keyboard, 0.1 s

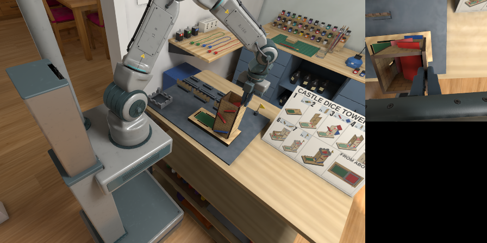R 306 517 649, -1 100 0, 75 0 -66, 5. Base. Camera 754, 6 71 70, 100 -9 0

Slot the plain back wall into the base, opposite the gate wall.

> f2 x5
